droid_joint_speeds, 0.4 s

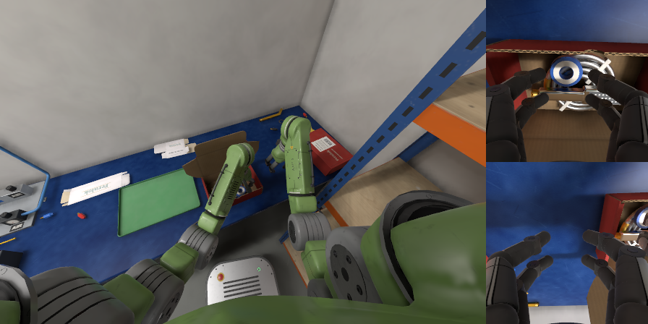R joints 7 -19 73 65 124 146 11, 500 -238 146, 13 3 -99, -24 97 0, 40, tips 18 -28 147, 18 28 147, -18 27 147, -18 -28 147. L joints -36 12 20 85 111 154 73, 458 -57 77, 6 2 -100, -25 97 0, 52, tips 19 34 146, 18 -34 146, -18 -33 146, -18 34 146. Torso joints 700. Base. Head -10 54. Camera 106 -14 757, 58 -10 -81, -17 -99 0

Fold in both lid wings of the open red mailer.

[0.00, 0.01, -0.01, -0.01, 0.00, 0.00, 0.00, 0.68, 0.000, 0.000, 0.000, 0.000, 0.000, 0.000, 0.000, 0.000, 0.000, 0.000, 0.000, 0.000, 0.17, -0.79, 1.09, 0.03, -0.55, 0.40, -0.89, 0.56, 0.000, 0.000, 0.000, 0.000, 0.000, 0.000, 0.000, -0.003, 0.000, 0.000, 0.000, 0.000, 0.000, 0.000, 0.000, 0.000, 0.00, 0.00]
